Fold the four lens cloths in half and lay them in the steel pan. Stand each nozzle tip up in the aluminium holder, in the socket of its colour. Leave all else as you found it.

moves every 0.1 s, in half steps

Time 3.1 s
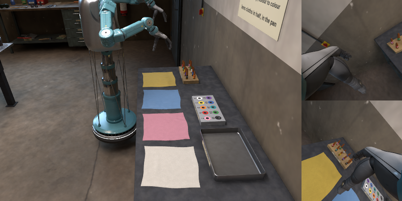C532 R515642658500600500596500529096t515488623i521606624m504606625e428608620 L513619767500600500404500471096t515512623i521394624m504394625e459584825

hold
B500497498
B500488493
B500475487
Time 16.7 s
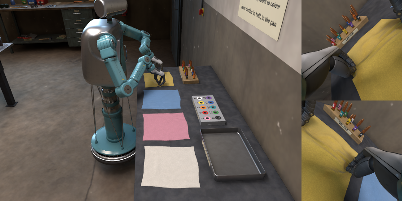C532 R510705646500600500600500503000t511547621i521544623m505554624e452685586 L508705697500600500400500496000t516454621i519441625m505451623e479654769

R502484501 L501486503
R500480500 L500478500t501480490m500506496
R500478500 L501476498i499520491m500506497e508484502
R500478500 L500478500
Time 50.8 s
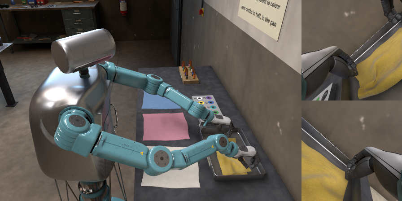C532 R603697437533594501594467503006t513535625i521556625m504556625e501652398 L593698490533594500406533498008t514466625i521444625m504444625e498648536

R479466508499500506500 L493472510499500506500
R479468508499500506500 L491474509499500506500t501498499
R481472509500500504500 L492478507500500504500
R489484504 L496486505
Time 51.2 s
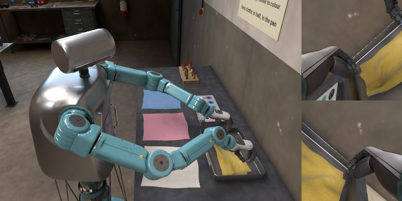C532 R598691438530595501595470503004t515537625i521556625m504556625e501652394 L591693492530596500405530497004t515462624i521444625m504444625e499645540

R496494503
hold
hold
L505508503
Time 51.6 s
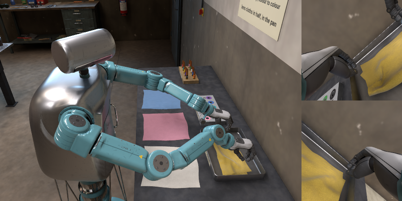C532 R598690439530596501596470503004t515537625i521556625m504556625e501652394 L591692492529596500404529497004t515462624i521444625m504444625e499645540

L509516504501500498500
L512522503502500496500
L512522503500500496500
L514522504500500496500
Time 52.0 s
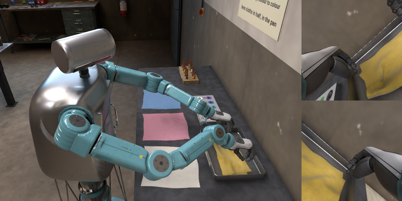C532 R598690439529596501596470503004t515537625i521556625m504556625e501652394 L594697493532595501405532497004t515463624i521444625m504444625e499646538

L515524505500498496500
L512524503500498496500
L505524503
L502524501
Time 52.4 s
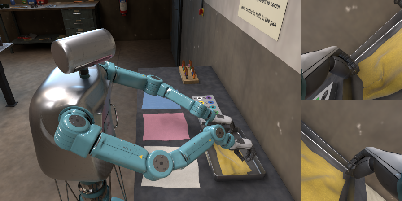C532 R598690439529596501596470503004t515537625i521556625m504556625e501652394 L596702494534594501406534497004t515463624i521444625m504444625e498649534

L500522500
L500512500
hold
hold
L506504501t500502501
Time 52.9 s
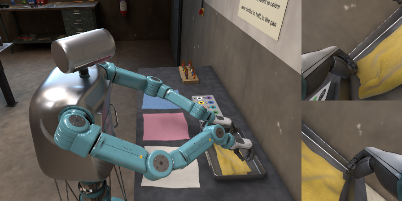C532 R598690439530596501595470503004t515537625i521556625m504556625e501652394 L596704494534594501406534497003t515461624i521444625m504444625e498650533

L510504502
L513504501t501503501
L513504501
L513504501t501504501
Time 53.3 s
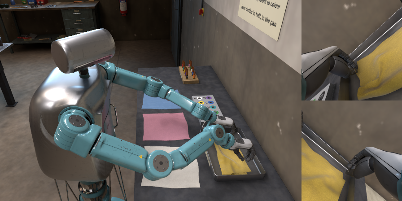C532 R598690439530596501595470503004t515537625i521556625m504556625e501652394 L598704494534594501406534497002t515461624i521444625m504444625e499649530

L514504502
L514504502t500504501
L514504502
L513504501t499504501
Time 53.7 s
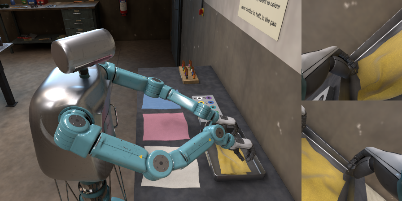C532 R598690439530596501595470503004t515537625i521556625m504556625e501652394 L601703494534594501406534497003t516462624i521444625m504444625e500648526

L513504501
L513504501
L512504503t499504501
hold
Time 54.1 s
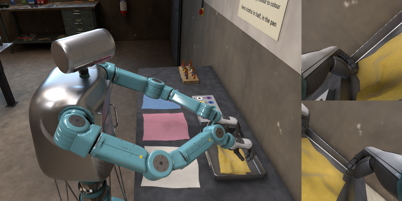C532 R598690439530596501595470503004t515537625i521556625m504556625e501652394 L604703494534594501406534497004t515463624i521444625m504444625e500647522

hold
hold
L496506500
L489506499
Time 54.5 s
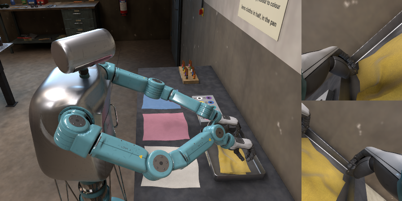C532 R598690439530596501595470503004t515537625i521556625m504556625e501652394 L604703494534594501406534497004t515463624i521444625m504444625e500647522

L487506500
L484506501t500504502e498502528
L482506500
L480504500
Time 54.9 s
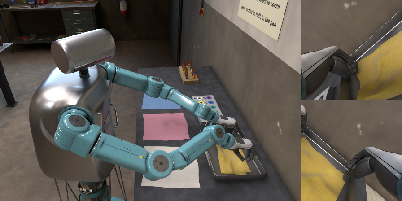C532 R598690439529596501596470503004t515537625i521556625m504556625e501652394 L601703494534594501406534497003t515461625i521444625m504444625e500648528

L480504500t500506501
L482504500
L483506499
L482506500t500505501
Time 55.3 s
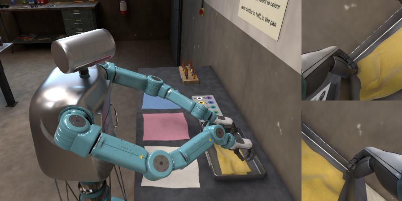C532 R598690439530596501595470503004t515537625i521556625m504556625e501652394 L597703493534594501406534497004t515462625i521444625m504444625e499649532

L483506499
L487504500
L491504500
Lt500505501
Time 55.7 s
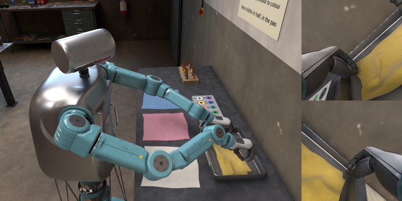C532 R598690439530596501596470503004t515537625i521556625m504556625e501652394 L594703493534594501406534497004t515463625i521444625m504444625e498650535

hold
L499506502
hold
L495506502
L490506502
L487506500
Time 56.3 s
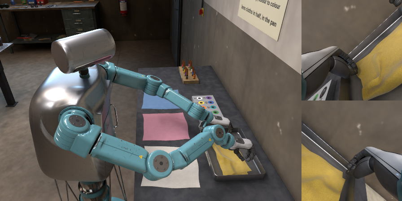C532 R598690439530596501596470503004t515537625i521556625m504556625e501652394 L593703493534594501406534497004t515463624i521444625m504444625e497650536

L487506500
L487506500
L488506501
hold
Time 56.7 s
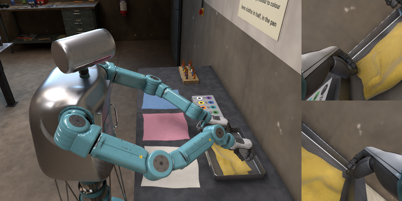C532 R598690439530596501596470503004t515537625i521556625m504556625e501652394 L591703493534594501406534497004t515463624i521444625m504444625e496651538

L496506500
hold
hold
L502492501501502507500t500508500i500497500m500497500
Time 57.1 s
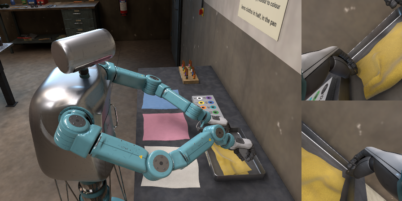C532 R598690439530596501596470503004t515537625i521556625m504556625e501652394 L590703493534594501406534497004t515463625i521444625m504444625e496651539

L505482498501506512500t500515500i500492500m500491500
L508482497502510514500t500517499i500487500m500487500
L507492499502514514500t500508499
L507498499502516514500t500501500
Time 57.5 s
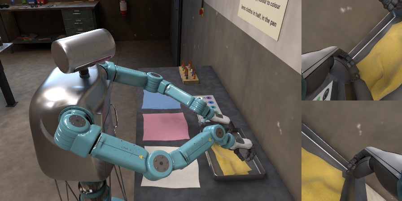C532 R598690439530596501595470503004t515537625i521556625m504556625e501652394 L591701493524597500403524505032t515479624i521431625m504431625e499646538

L508498497501516516500
L508498497501516516500
L508498497501518516500
L508498497502516514500
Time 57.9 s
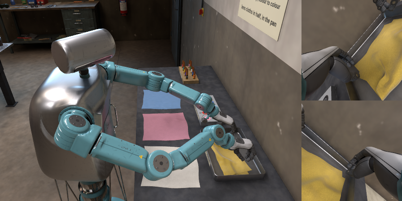C532 R598690439530596501596470503004t515537625i521556625m504556625e501652394 L593701492512599499402512518031t515476625i521430625m504430625e501642533

L508498497502516514500
L507500499502514514500
L505500498501512512500
L504500497499508506500
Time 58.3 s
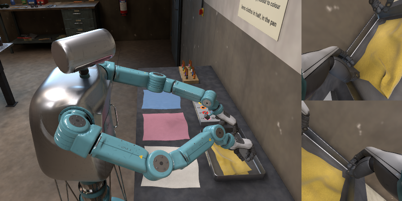C532 R598690439529596501596470503004t515537625i521556625m504556625e501652394 L594701492503600499404503527031t515476625i521430625m504430625e503640525

hold
hold
hold
L500506500
L500512500
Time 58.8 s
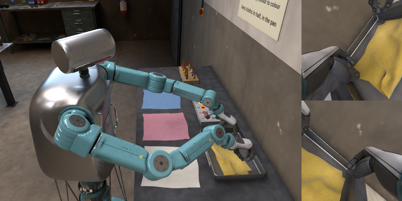C532 R598690439529596501596470503004t515537625i521556625m504556625e501652394 L594701492503600499404503528031t515476625i521430625m504430625e503640523

L500514500
L500512500502502501500
L502512501
L500512500
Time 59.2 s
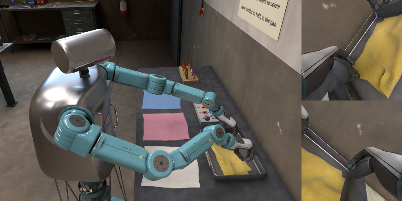C532 R598690439529596501596471503004t515537625i521556625m504556625e501652394 L594704492502600500404502528031t515476625i521430625m504430625e503640519

L500508500
hold
hold
Lt500496500i500502500m500503500
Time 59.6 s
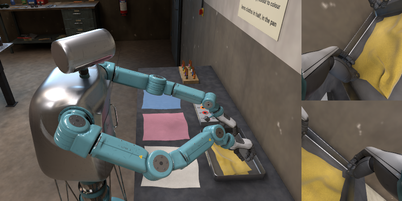C532 R598690439530596501595470503004t515537625i521556625m504556625e501652394 L594704492502600500404502528031t515476624i521430625m504430625e503640518

Lt500490500i500508500m500508500
L502504501t500487500i500512500m500512500
Lt500494500i500507500m500505500
Lt501489497i500507498m500504499
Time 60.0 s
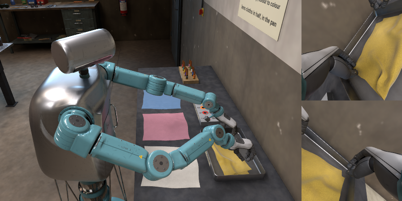C532 R598690439530596501596470503004t515537625i521556625m504556625e501652394 L594704492502600500404502529011t515466624i521440625m504440625e503640517

Lt503478492i499513495m500507497
R500500500 Lt504472488i499517493m500510496
hold
L502500501t503480490
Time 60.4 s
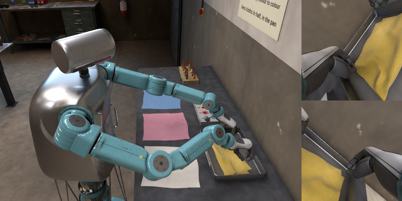C532 R598690439530596501595470503004t515537625i521556625m504556625e501652394 L594705492502600500404502528000t515457622i520443624m504449622e503640517

Lt503483492i500514495
Lt502486494i500512496m500500501
Lt502489496i500510497
L503502499t501492497i499508497m500499501
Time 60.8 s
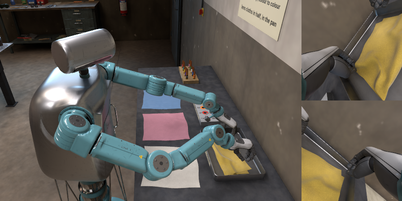C532 R598690439530596501596470503004t515537625i521556625m504556625e501652394 L595704492502600500404502528000t515456622i521443625m504448623e503640516

Lt501495499i499507498m500499501
Lt501497500i499505499m500498502e499494479
Lt501499500i500503499m500498501
Lt501500500i500503499m500498501e498504510
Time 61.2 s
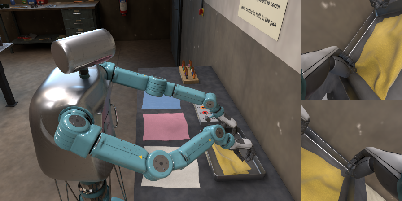C532 R598690439530596501596470503004t515537625i521556625m504556625e501652394 L595704491502600500404502529000t515458623i521443625m504446624e503638512

Le499504511
L501502503t500501501i500502500e496498494
Li500501500e499496488
Lt500501500
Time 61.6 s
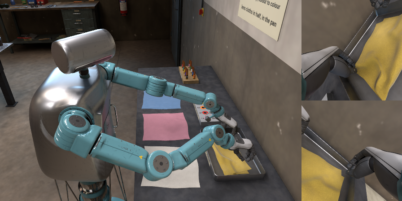C532 R598690439529596501596470503004t515537625i521556625m504556625e501652394 L595704492502600500404502528000t515459624i521444625m504445625e503639512

Lt500501500
hold
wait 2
L504486500500496496500t500501500e501506549
L502474501499492493500t500503501i500498501m500498501e499506586
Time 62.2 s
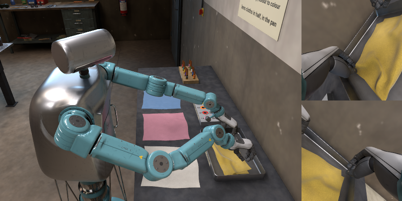C532 R598690439530596501596470503004t515537625i521556625m504556625e501652394 L596703491504600500404503527000t515460624i521444625m504445625e503639516

L489470499497490492500t500506501i500496501m500495501e497498591
L480470495497490492500t500506500i500496500m500495500
L474468494498488495500t500505500
L472468494498486495500m500498500
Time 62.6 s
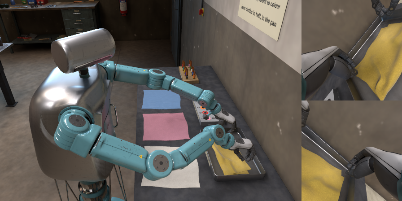C532 R598690439529596501596470503004t515537625i521556625m504556625e501652394 L592697491509600499402509520010t515466624i521441625m504441625e502638533

L472470494498484495500
L472472494497486496500
L474474494499488497500
L478476496499488497500
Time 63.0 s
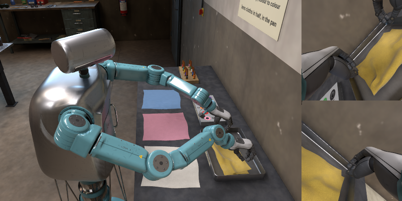C532 R598690439529596501596471503004t515537625i521556625m504556625e501652394 L586691490513599499401513509012t515467624i521440625m504440625e501636540

L488486497
L496496498500498500500
hold
hold
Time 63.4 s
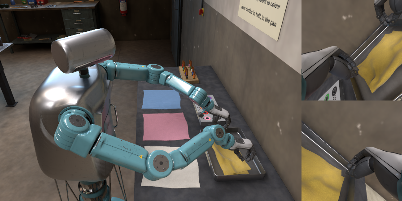C532 R598690439529596501596470503004t515537625i521556625m504556625e501652394 L585689490514599500401514506012t515467624i521440625m504440625e501636542

hold
hold
L501500498
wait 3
R476492495500500504500t500495500i500506500m500506500 L476494495500498500500t501506500i500494500m500494500
